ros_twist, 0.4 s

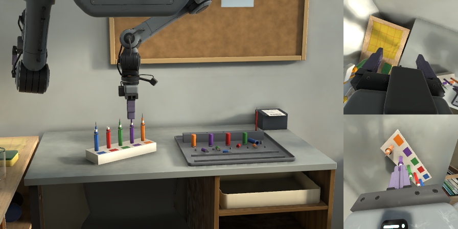R 373 -13 147, 1 1 -100, -100 -2 -1, 5. L 466 368 326, 40 19 -90, 17 -98 -13, 94. Base. Camera -1459 81 579, 96 -13 -23, -14 -99 0

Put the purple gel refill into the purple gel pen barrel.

right_twist: {linear: {x: 0.000, y: 0.002, z: -0.034}, angular: {x: 0.00, y: 0.00, z: 0.00}}
right_gripper: {position: 0.015}
left_twist: {linear: {x: 0.000, y: 0.000, z: 0.000}, angular: {x: 0.00, y: 0.00, z: 0.00}}
left_gripper: {position: 0.094}
cmd_vel: {linear: {x: 0.000, y: 0.000}, angular: {z: 0.000}}
